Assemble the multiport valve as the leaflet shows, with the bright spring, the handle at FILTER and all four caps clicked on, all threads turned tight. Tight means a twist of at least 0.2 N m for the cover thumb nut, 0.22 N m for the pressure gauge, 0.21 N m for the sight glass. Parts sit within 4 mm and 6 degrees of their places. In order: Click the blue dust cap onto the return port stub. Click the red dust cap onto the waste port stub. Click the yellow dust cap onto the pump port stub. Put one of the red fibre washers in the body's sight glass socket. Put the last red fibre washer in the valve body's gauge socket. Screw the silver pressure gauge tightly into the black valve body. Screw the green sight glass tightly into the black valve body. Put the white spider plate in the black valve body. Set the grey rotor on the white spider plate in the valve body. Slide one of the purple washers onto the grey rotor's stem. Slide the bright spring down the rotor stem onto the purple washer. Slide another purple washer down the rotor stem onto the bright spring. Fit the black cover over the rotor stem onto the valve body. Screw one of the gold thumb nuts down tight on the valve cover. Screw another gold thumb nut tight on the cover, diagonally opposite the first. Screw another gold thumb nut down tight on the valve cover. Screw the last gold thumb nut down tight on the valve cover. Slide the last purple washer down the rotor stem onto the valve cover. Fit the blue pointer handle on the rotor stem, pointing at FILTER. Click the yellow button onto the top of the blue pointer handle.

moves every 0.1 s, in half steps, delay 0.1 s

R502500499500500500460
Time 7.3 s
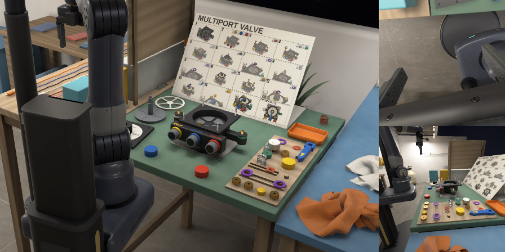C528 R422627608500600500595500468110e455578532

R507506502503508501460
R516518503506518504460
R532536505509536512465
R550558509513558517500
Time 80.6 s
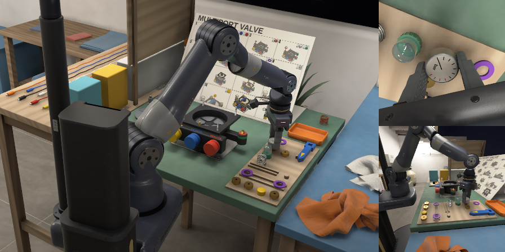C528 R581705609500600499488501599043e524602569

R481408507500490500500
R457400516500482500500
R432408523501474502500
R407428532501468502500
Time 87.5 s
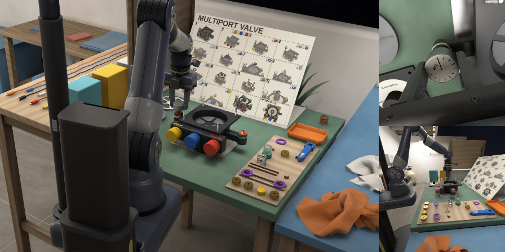C528 R499690641500600500586500449043e482587573

R502502499500612500500
R502502499500614500500
R502502499500614500500
R502502499500612500500
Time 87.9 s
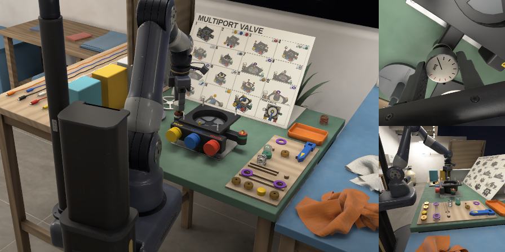C528 R499690641500600499518499402043e482587573

R502502499500612500500
R501502497500612500500
R501502497500614500500
R501502497500612500500
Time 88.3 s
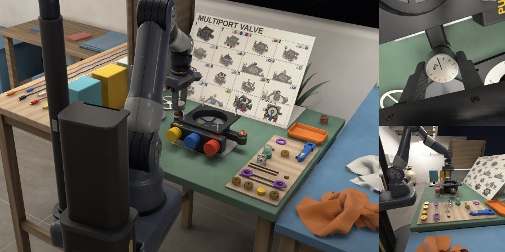C528 R499690641500600500439500421043e483587573

R501502497499610498500
R501502497499600498500
R501502497500580500500
R501502497500548500500
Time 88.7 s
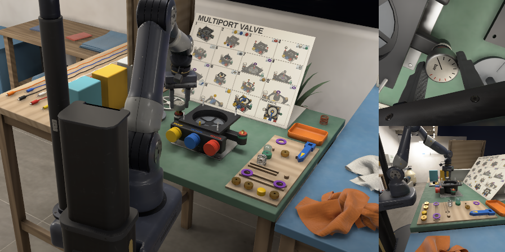C528 R499690641500600500401500486043e483587573

hold
hold
hold
R501502497500500500510
R501502497500500500507
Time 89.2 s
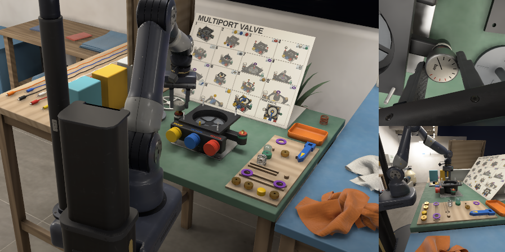C528 R499690641500600500400500499043e483587573

hold
hold
R502498499500476500500
R500496500500430500500
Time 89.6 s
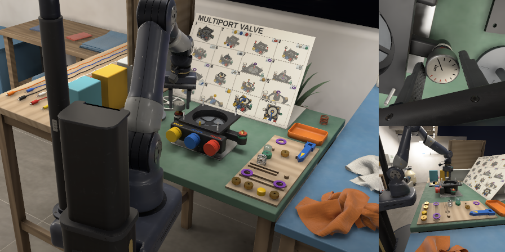C528 R499691641500600500400500499050e483587573

R499496498500398500500
R499498498500388500500
R501500497500388500500
R502500499500388500500
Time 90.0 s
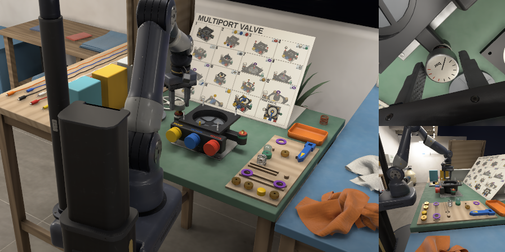C528 R499690641500600499421500438050e482587573

R500498500501388502500
R499498498501388502500
R501500497500388500500
R501500497500386500500
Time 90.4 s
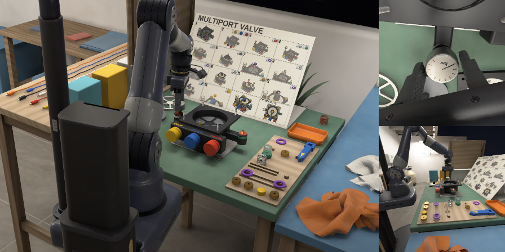C528 R499690641500600500493500400050e483587573

R500498500500388500500
R499498498500390500500
R499498498500388500500
R501500497500386500500
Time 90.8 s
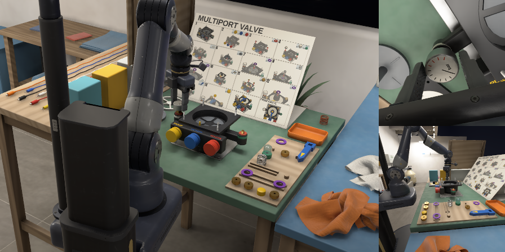C528 R499690641500600500570499429050e482587573

R502500499500386500500
R502498499500390500500
R501498497500388500500
R499500498500388500500
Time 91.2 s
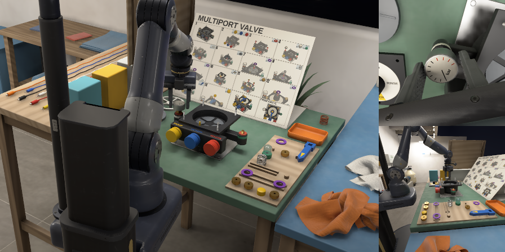C528 R499690641500600500600500506050e482587573

R499500498498388501500
R499498498498388501500
R502498499500388500500
R502500499501388502500
